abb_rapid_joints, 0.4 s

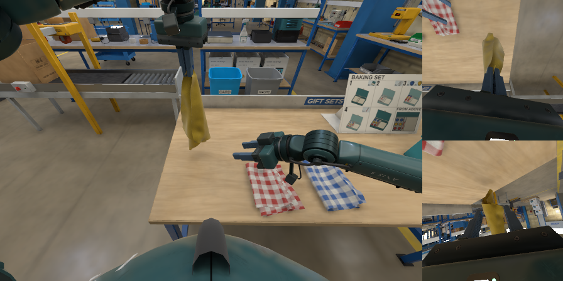R joints 61 61 -75 126 -121 35 17, 453 -97 196, 49 66 -57, -80 60 0, 48. L joints 120 12 -103 59 -67 92 30, 567 66 399, 16 -3 -99, 27 96 2, 3. Torso joints 423. Base. Head 0 43. Camera 112 0 556, 73 0 -68, 0 -100 0
T_ROB_R: MoveAbsJ [60.9,61.5,-74.6,126.0,-120.7,35.2,16.9], vmax, fine, tool0;
T_ROB_R: g_MoveTo 48.2;
T_ROB_L: MoveAbsJ [119.8,11.7,-103.4,59.4,-67.0,91.9,30.0], vmax, fine, tool0;
T_ROB_L: g_MoveTo 2.6;
Set_torso [422.9];
Set_base [0.0,0.0,0.0];
Set_head [0.0,42.9];

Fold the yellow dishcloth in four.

T_ROB_L: MoveAbsJ [117.9,7.5,-104.1,49.0,-62.6,99.8,35.9], vmax, fine, tool0;
T_ROB_L: g_MoveTo 0.0;
Set_base [0.0,-0.1,0.0];
Set_head [0.1,42.9];
